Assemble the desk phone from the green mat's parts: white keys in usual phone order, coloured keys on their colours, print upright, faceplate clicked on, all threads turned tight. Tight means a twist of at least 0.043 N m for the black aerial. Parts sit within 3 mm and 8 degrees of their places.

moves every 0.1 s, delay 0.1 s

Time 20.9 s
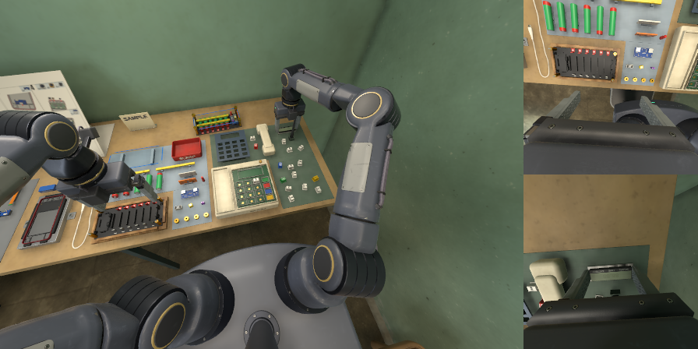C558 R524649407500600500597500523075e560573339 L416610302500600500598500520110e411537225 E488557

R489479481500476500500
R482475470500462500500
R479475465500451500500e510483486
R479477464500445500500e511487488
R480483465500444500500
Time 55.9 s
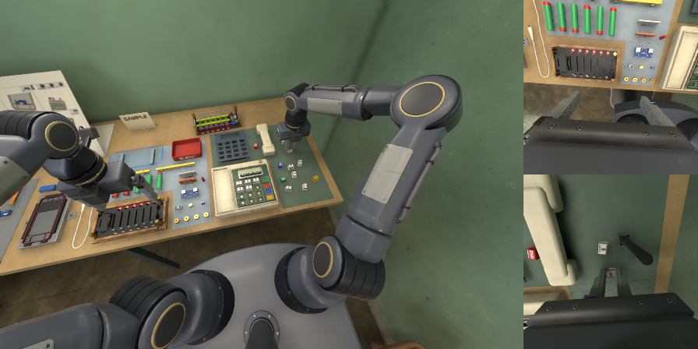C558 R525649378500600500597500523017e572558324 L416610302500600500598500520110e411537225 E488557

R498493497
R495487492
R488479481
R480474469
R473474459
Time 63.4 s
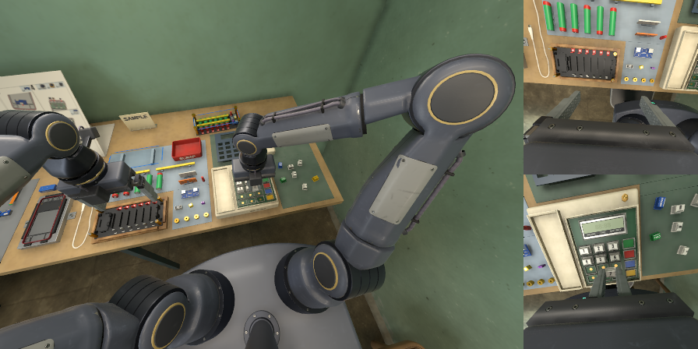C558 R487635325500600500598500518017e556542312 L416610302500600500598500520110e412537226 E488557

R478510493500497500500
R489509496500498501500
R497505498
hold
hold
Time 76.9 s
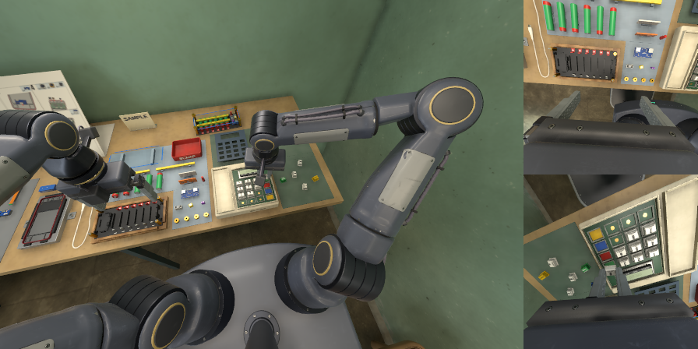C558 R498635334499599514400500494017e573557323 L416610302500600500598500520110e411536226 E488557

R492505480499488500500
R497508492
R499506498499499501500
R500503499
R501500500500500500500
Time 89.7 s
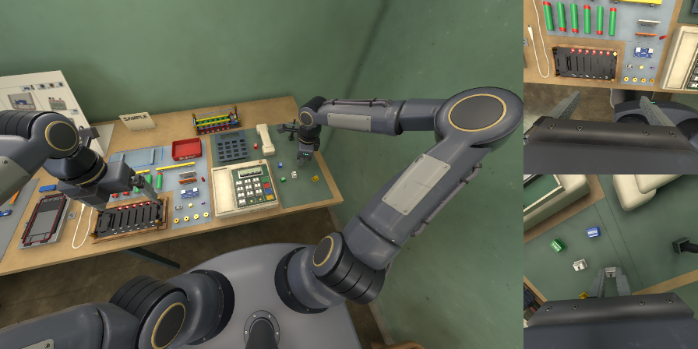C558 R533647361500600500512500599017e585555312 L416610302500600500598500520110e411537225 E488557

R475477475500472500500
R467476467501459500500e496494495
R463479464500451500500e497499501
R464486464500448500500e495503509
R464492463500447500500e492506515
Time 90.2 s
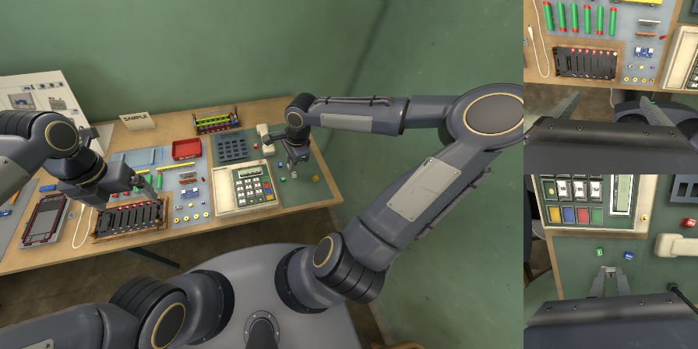C558 R518636347500600500450500587017e582553311 L416610302500600500598500520110e411536226 E488557

R462497462500446500500e489510522
R462499462499448500500e484513527
R462499462499451500500e478514529
R464500464500456500500e473513529
R470501470500466501500
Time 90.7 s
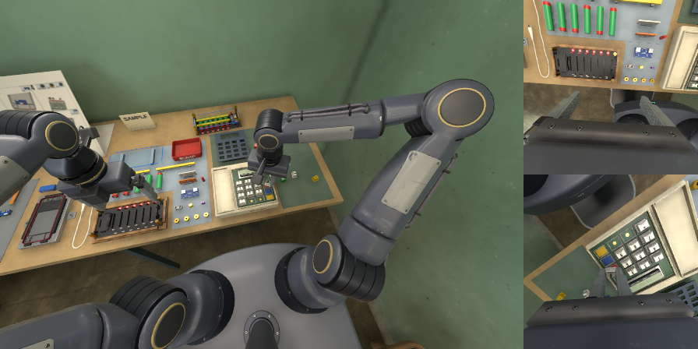C558 R498635328500600500401500511017e572559325 L416610302500600500598500520110e412536226 E488557

R476503475499476501500
R485506484500487500500
R492507491500494500500
R498504496
hold
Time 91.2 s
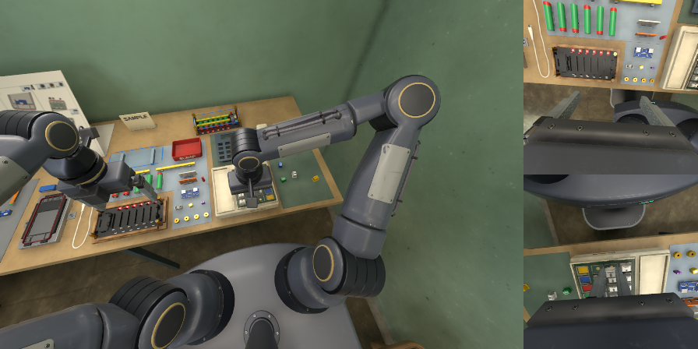C558 R489638319500600500402500479017e564561331 L416610302500600500598500520110e412537225 E488557

R501500500
hold
hold
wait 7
R501503500500499500500
R501505500
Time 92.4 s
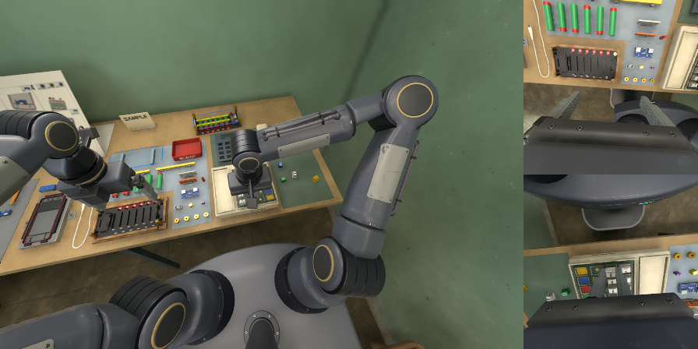C558 R489639319500600500402500479017e564562331 L416610302500600500598500520110e412537226 E488557

R501506499
R500505499
R501503499
R501502499500500500503
hold
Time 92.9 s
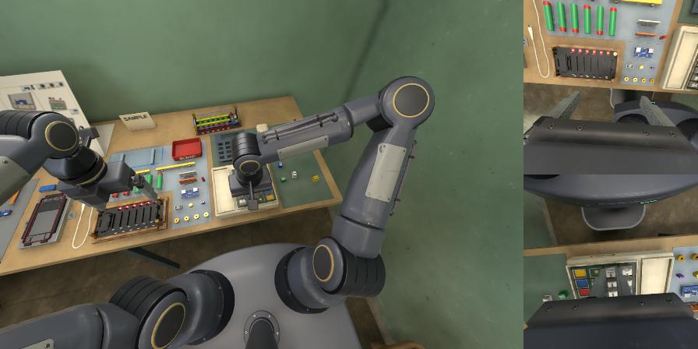C558 R489641319500600499402500478017e564563332 L416610302500600500598500520110e412537226 E488557

hold
hold
hold
hold
R501492500500501500500
R503485501500505500500
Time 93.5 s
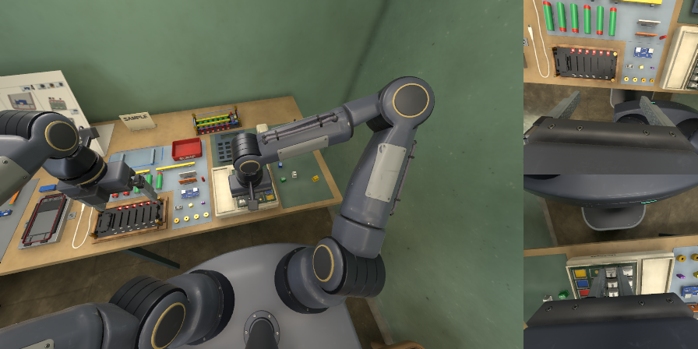C558 R489640319500600499402500479020e564562331 L416610302500600500598500520110e412537225 E488557

R514484510501519500500
R527489521501534500506e529486475
R538494529500546500500
R541498531500552500500
R542500533500555500500
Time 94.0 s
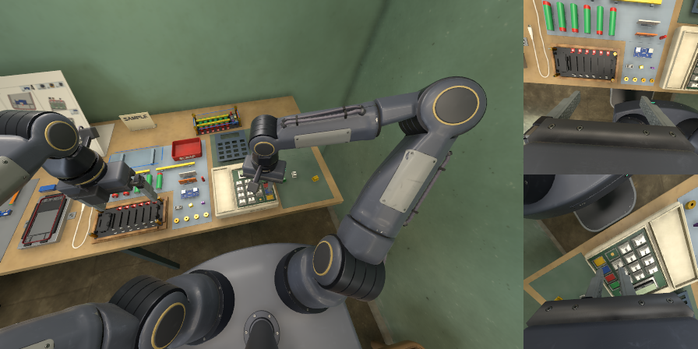C558 R503635330500600500408500540026e577554317 L416610302500600500598500520110e411537226 E488557

R540502532500555500500e517486469
R539507530500552500500e511492478
R536513528501548499500e508495487
R533516525501540499500
R525516519500528500500
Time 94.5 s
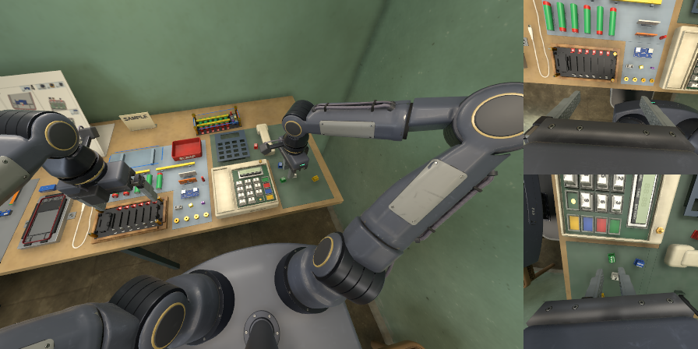C558 R523640346500600500474500597026e583550307 L416610302500600500598500520110e411537226 E488557

R516514512500516500500
R507510505501507500500
R502505501
hold
R500500499
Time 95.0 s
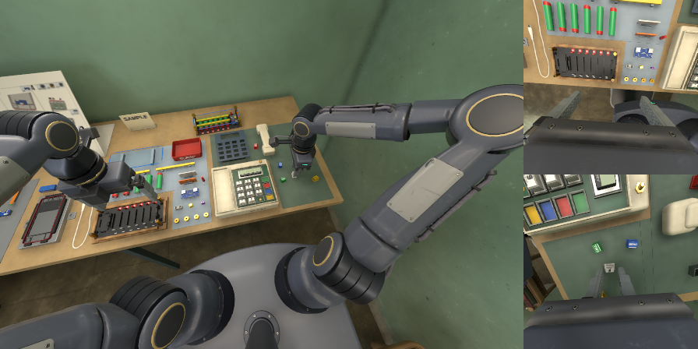C558 R527645349500600501490499600026e584552308 L416610302500600500598500520110e411537226 E488557

hold
R500500499
R500503498
R500507498499500500500
R500508498
R500507499
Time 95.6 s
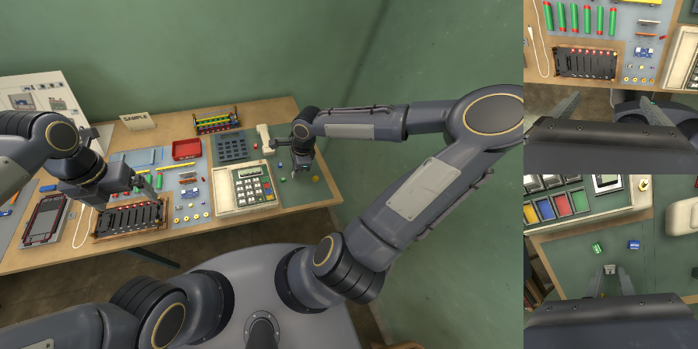C558 R527648349500600500490500600026e584553310 L416610302500600500598500520110e411537226 E488557

R500505499
R500502499500500500489
R500500499
hold
hold
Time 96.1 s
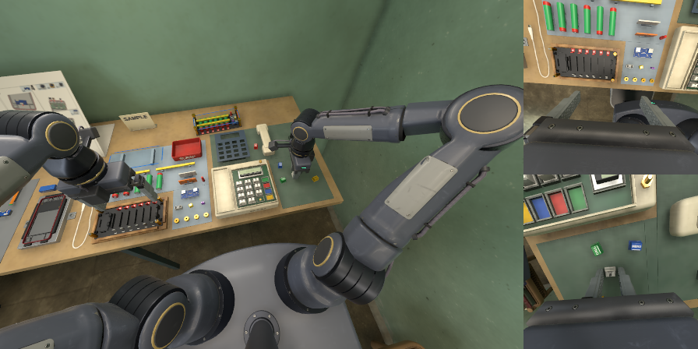C558 R527649349500600499490501599024e584553311 L416610302500600500598500520110e411537226 E488557

hold
hold
R500499499
R498493498500498500500
R495486495501493500500
R488479487501480500500
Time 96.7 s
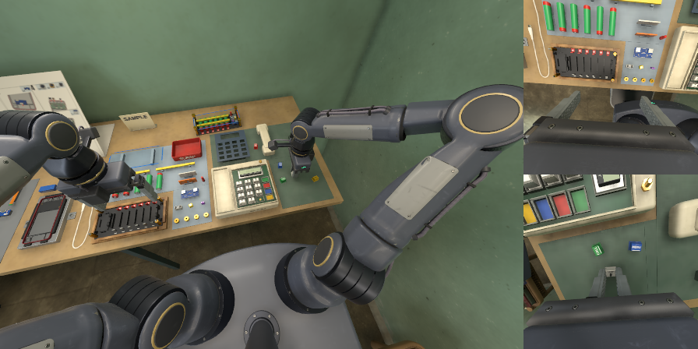C558 R526646348500600500486500599017e584552309 L416610302500600500598500520110e411537225 E488557

R480474479500466500500e499495494
R474475476500455500500e499500501
R473481474500450500500e498504507
R471488472500447500500e496508515
R469494470500447500500e492512523
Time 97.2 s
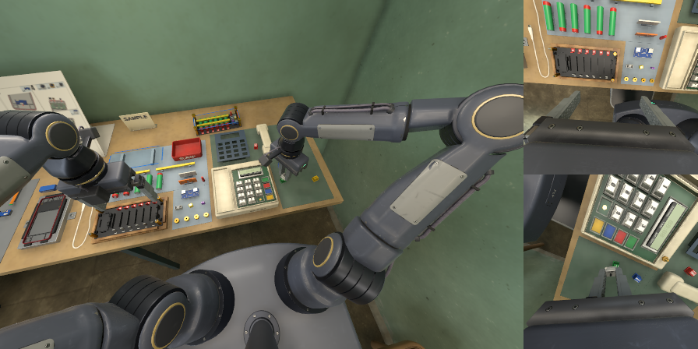C558 R513636336500600500420500560017e583552310 L416610302500600500598500520110e411537226 E488557

R468498469500447500500e487515528
R468500470500451500500
R472501473499461500500
R477503477499471500500
R486505485500483501500
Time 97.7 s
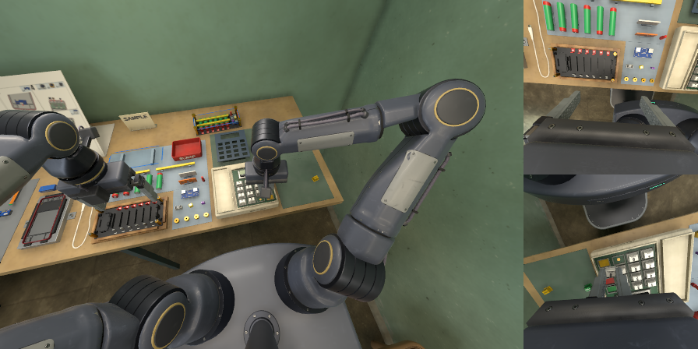C558 R498636322501600500401501485017e574559324 L416610302500600500598500520110e412537226 E488557

R493507492500492501500
R498505497
hold
R501500499500500500500
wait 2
R500499499
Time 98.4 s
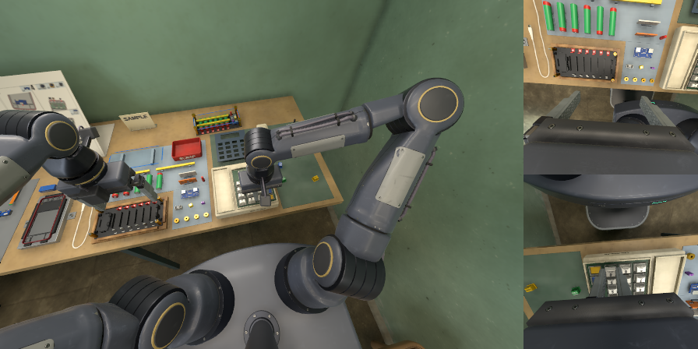C558 R496638320500600500402500478017e572560326 L416610302500600500598500520110e412537226 E488557

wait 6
R501502500
R501505501500501500500
R500506501
R500504500
R500503499
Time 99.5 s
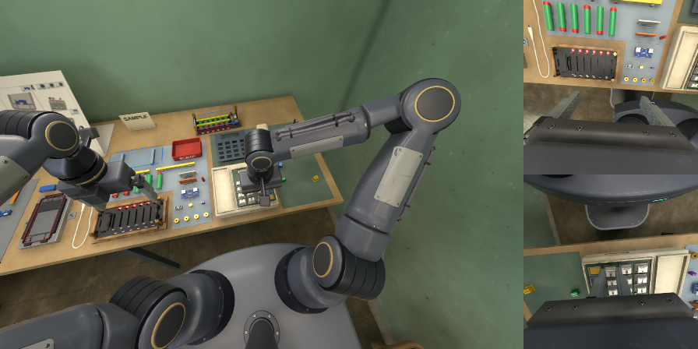C558 R496640321500600500402500479017e571561327 L416610302500600500598500520110e412537226 E488557

R501502499501500500503
hold
hold
hold
hold
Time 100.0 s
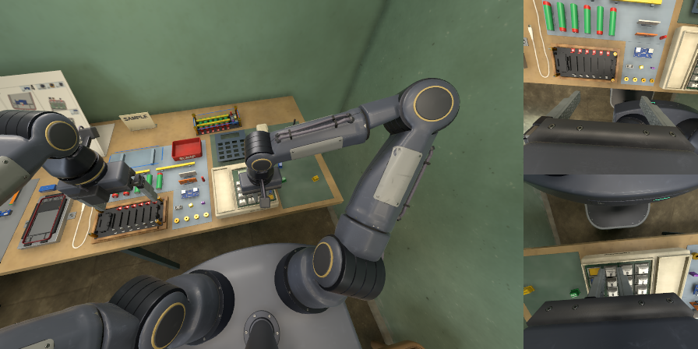C558 R496641321500600500402500479020e571561327 L416610302500600500598500520110e412537226 E488557

hold
R501493500500502500500
R503487502500506500500
R512489512500521500500e513493487
R521496522500536500500
R526500528500546500500
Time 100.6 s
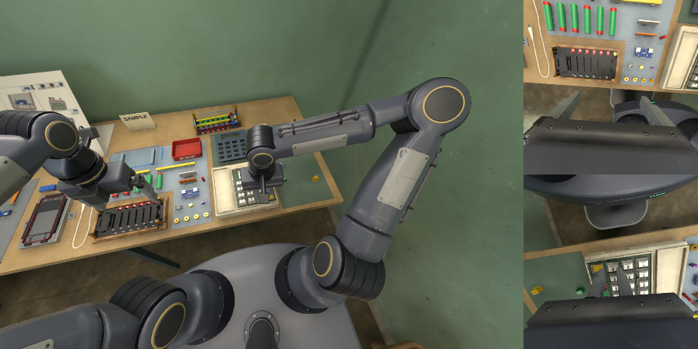C558 R500637324500600500400500499020e576558322 L416610302500600500598500520110e412537226 E488557

R526500528500551500500
R525503527500552500500
R524507526500551500500e506492485
R521511523501543500500e504497493
R518513518501533500500e503500497
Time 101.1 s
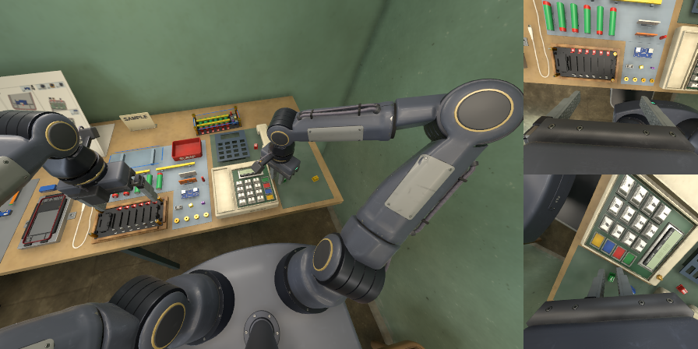C558 R512640339500600499438500578020e580552313 L416610302500600500598500520110e412536226 E488557

R511512511500519500500
R506510505500509500500
R502506501
hold
hold
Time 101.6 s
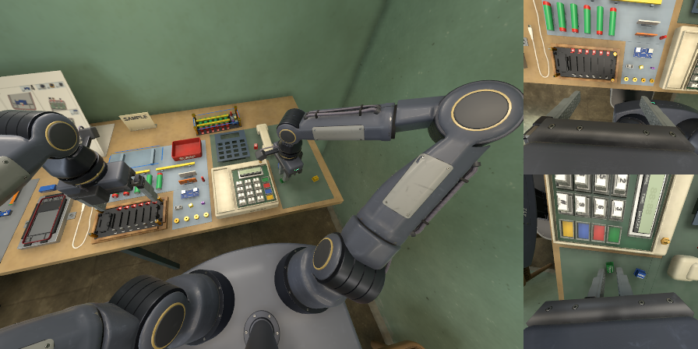C558 R517645343500600500459500591020e581553313 L416610302500600500598500520110e411537225 E488557

hold
R500503499
R500507498
R500508498
R500507499
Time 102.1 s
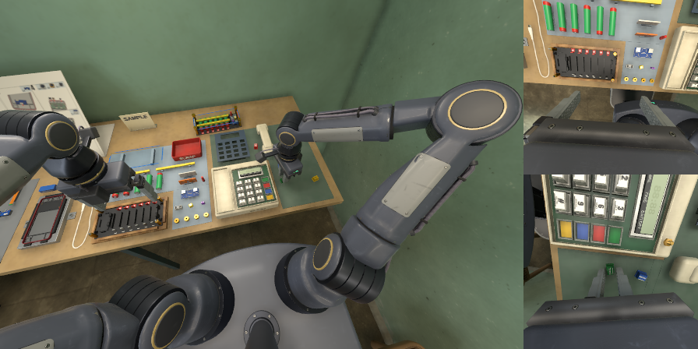C558 R517647343500600500459500591020e581554315 L416610302500600500598500520110e411537226 E488557

R500505499
R500503499501499500490
hold
R500500499500500500500
hold
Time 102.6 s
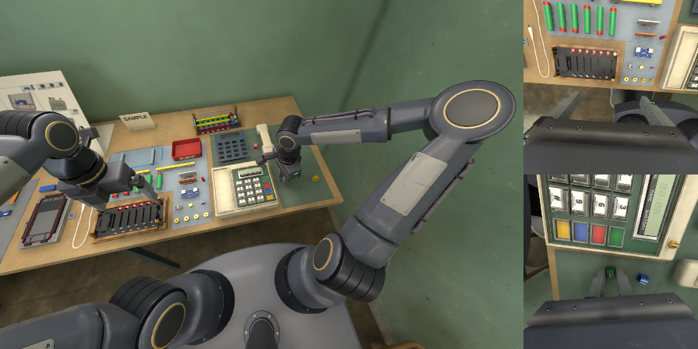C558 R516649343500600500458500591020e581555316 L416610302500600500598500520110e411537226 E488557

hold
hold
R500498499500501500500
R500493499500505500500
R499488499500513500500
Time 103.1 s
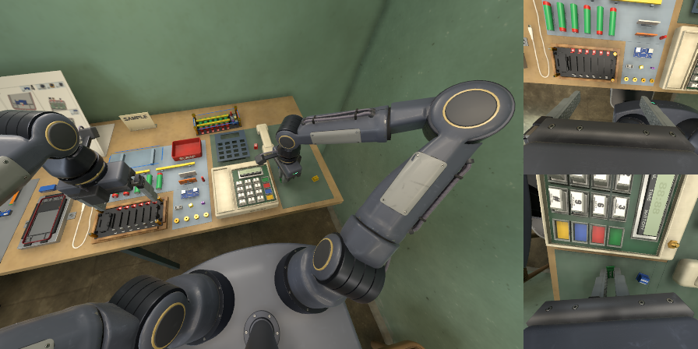C558 R516648343500600500461500592012e580554315 L416610302500600500598500520110e411537226 E488557

R497485498500530500500
R495485498500545500500
R494485498500553500500e488486489
R494486498500556500500e489487490
R495487498500557500500e489488490
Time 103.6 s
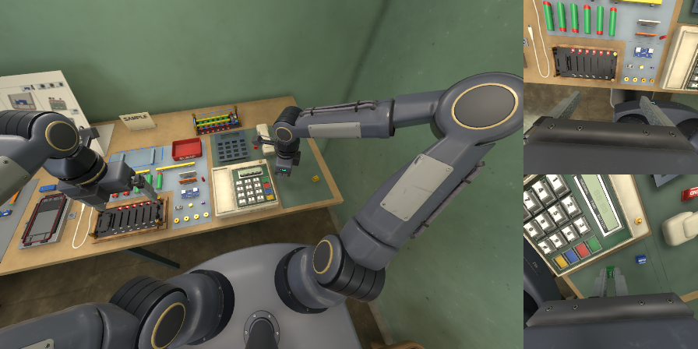C558 R514641342500600500536500593012e575547309 L416610302500600500598500520110e412537226 E488557

R495488498500557500500e488488490
R494490497500557500500e488490491
R494491497500557500500e489491492
R493494497500557500500e489493494
R492495497500556500500e489494496
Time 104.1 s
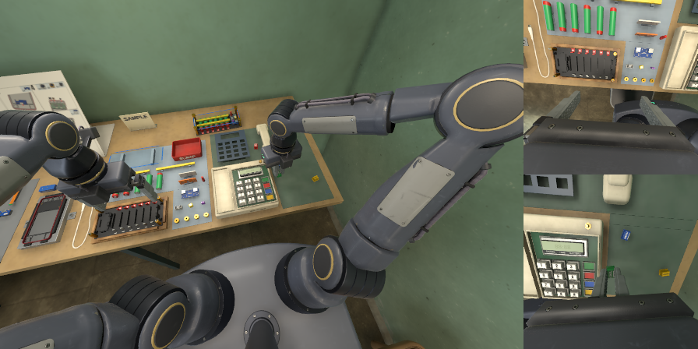C558 R511636342500600500599500517012e569542305 L416610302500600500598500520110e412537226 E488557

R490497496500556500500e488495498
R489498496500557500500e488495500
R488500496500557500500e487496501
R487501496500556500500e486497501
R486502495500553500500e486497502
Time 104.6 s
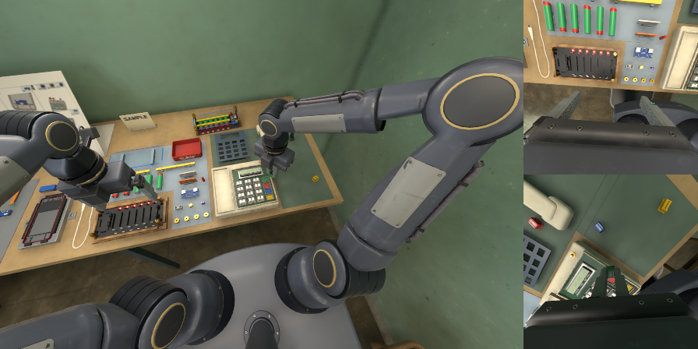C558 R505636340500600499566499425012e563539304 L416610302500600500598500520110e412537226 E488557

R487503496500547500500e487498502
R491505497500532500500e491499503
R495506498501516500500
R498504498501506500500
R500501499500502500500
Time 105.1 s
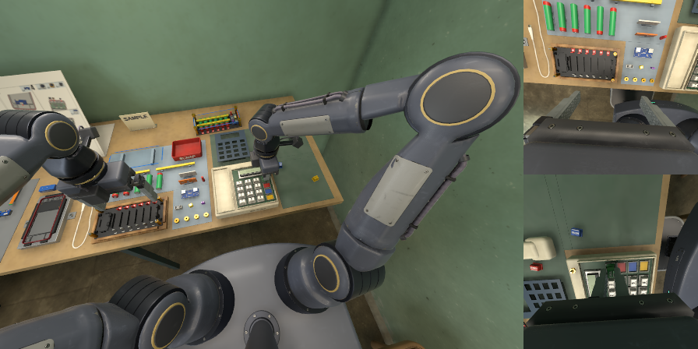C558 R500638339500600500522500402012e558539306 L416610302500600500598500520110e412537226 E488557

hold
R501499499
hold
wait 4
R501502500
R501505500
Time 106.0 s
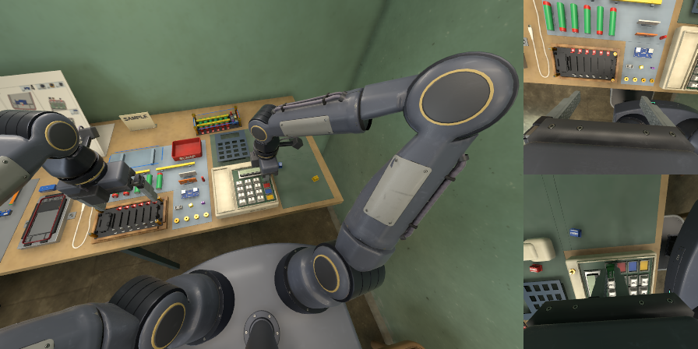C558 R500638339500600500522500402012e558539306 L416610302500600500598500520110e412537226 E488557

R501506500
R500505499
R500504499
R501503499500500500503
hold
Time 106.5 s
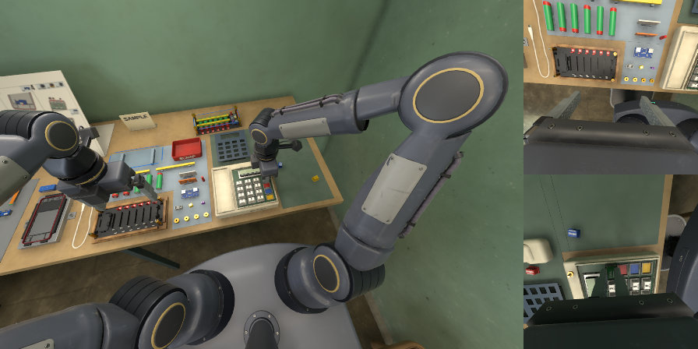C558 R500641339500600500522499402012e557540308 L416610302500600500598500520110e412537226 E488557

hold
hold
hold
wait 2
R500492500
R499487505500501501500
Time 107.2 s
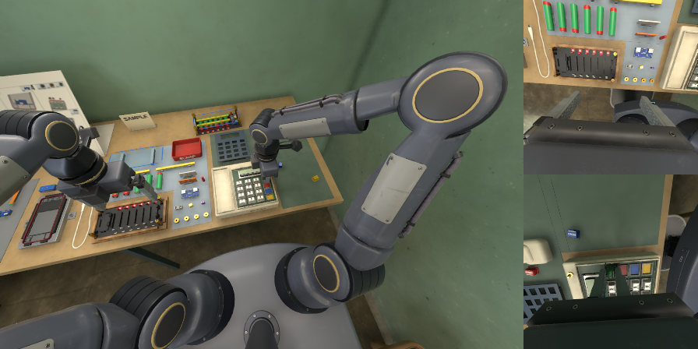C558 R500640339500600499522499402015e558539307 L416610302500600500598500520110e412537226 E488557

R495489522501503501500
R491495542501506500500
R489499554500509500500
R488501559500510500511e483522535
R489504559501510500500e482525535
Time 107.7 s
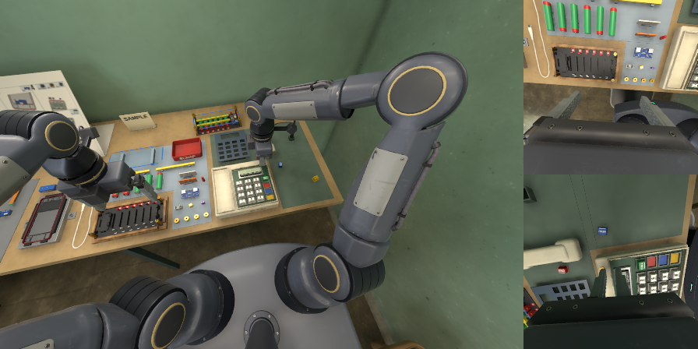C558 R496637361500600499510499401015e552545318 L416610302500600500598500520110e412537225 E488557

R489508555501509500500e480526533
R491511546501508500500
R493513535501506500500
R496512522
R497510510
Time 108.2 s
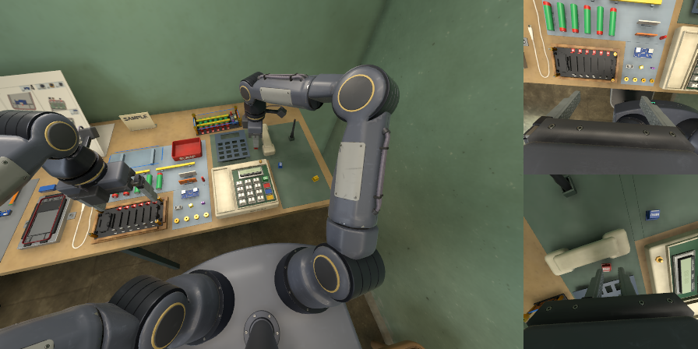C558 R492643382500600500498500400026e544557330 L416610302500600500598500520110e412537225 E488557

R499506503
hold
hold
R501502499500501500500
R501506499500502500500
R501508499
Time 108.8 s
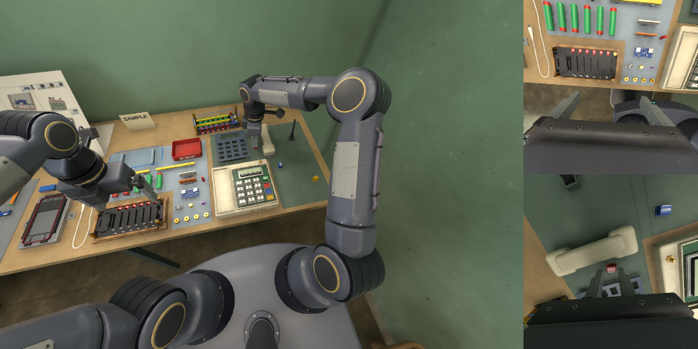C558 R491646383500600500497500400026e543558332 L416610302500600500598500520110e412537225 E488557

R501507499
R501505499
R501503499500500500489
hold
hold
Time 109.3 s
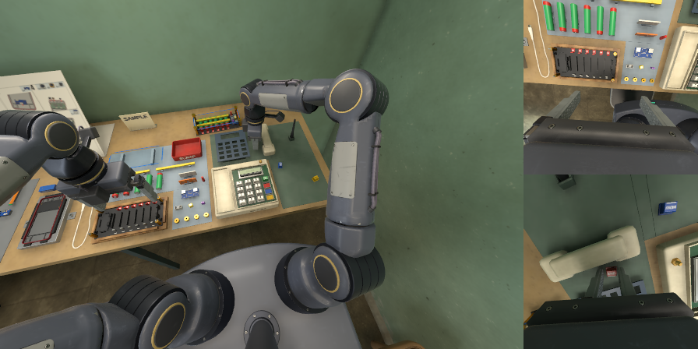C558 R491649383500600500496500400026e543559332 L416610302500600500598500520110e412537225 E488557

hold
hold
hold
R500498499
R501493496500497500500
R502485491500492500500
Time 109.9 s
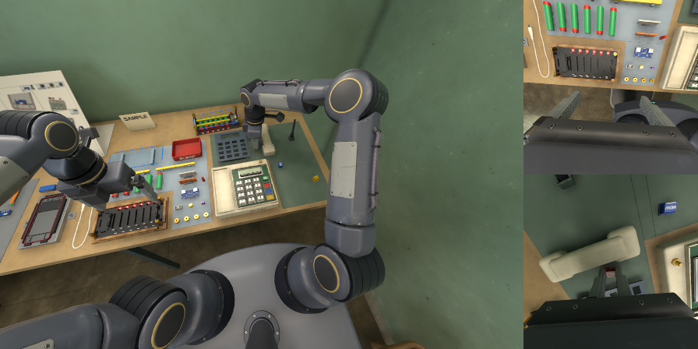C558 R492648383500600500498500400017e543558332 L416610302500600500598500520110e412537225 E488557

R505477478500478500500
R508473466500464500500e524481481
R510475456500452500500e529481478
R510481454499446500500e528484478
R511488452499442500500e526487479
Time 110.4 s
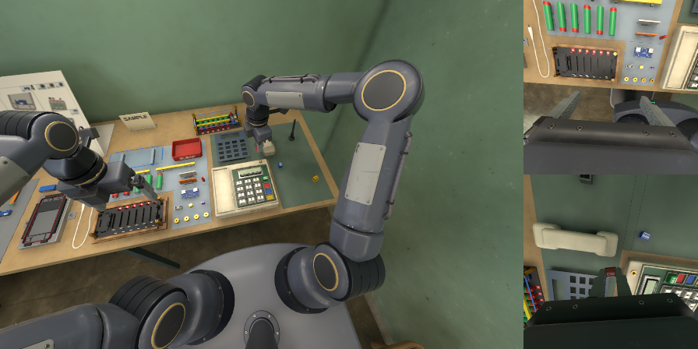C558 R495636365500600500561500420017e554549322 L416610302500600500598500520110e412537225 E488557

R511495451499443500500e525489480
R511499450500445500500e522490480
R511499449500447500500e520490479
R510501454499457500500e516492481
R508503463499468500500
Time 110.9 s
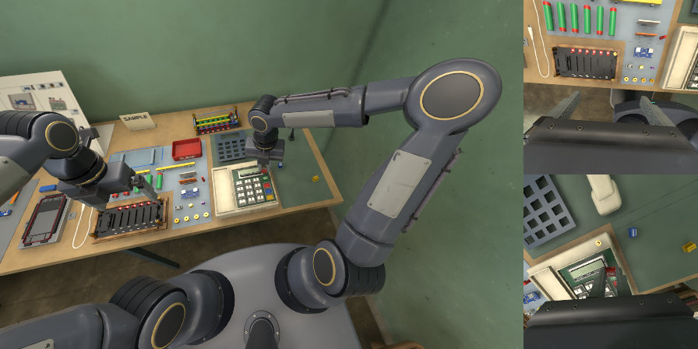C558 R501636340500600501600500503017e565544311 L416610302500600500598500520110e411537226 E488557

R505506476499481500500
R503507486499491500500
hold
hold
R500500499500500500500
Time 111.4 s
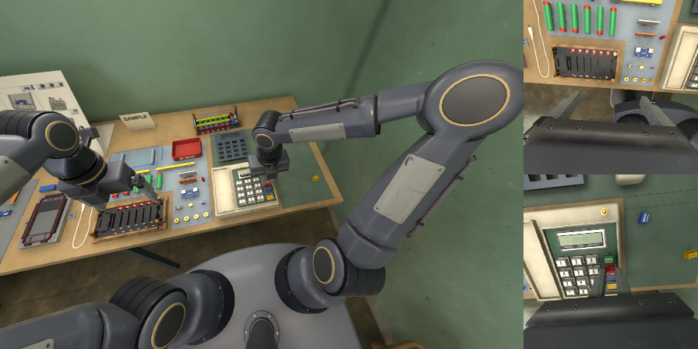C558 R502638334500600500598500521017e567543309 L416610302500600500598500520110e412537226 E488557

hold
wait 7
R500502500
R500505500
R500506500
R500504500
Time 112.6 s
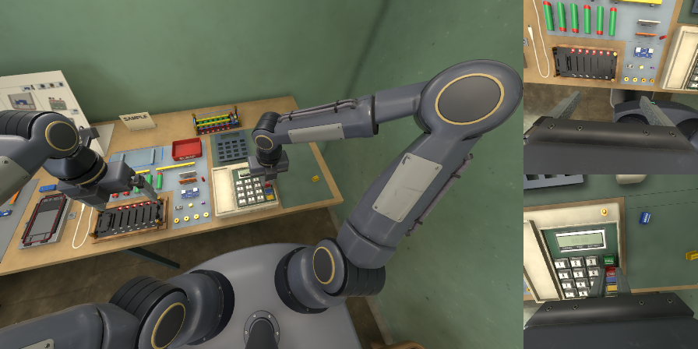C558 R502640334500600499598500521017e566544310 L416610302500600500598500520110e412537226 E488557

R500502499
R500502499500500500503
hold
hold
hold
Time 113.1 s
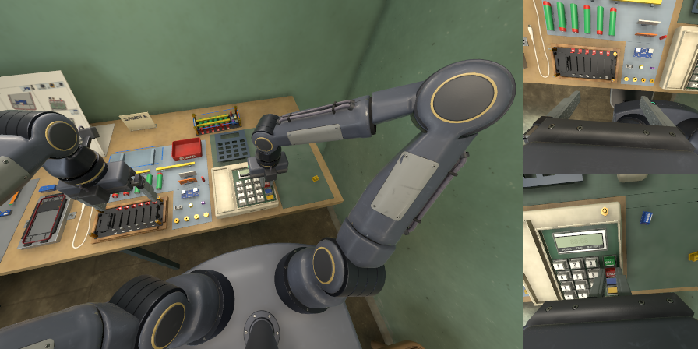C558 R501641334500600499598500521021e566544311 L416610302500600500598500520110e412537226 E488557

hold
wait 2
R501493500501498500500
R502487502501494500500
R508489513500480500500
R514496526500465500500
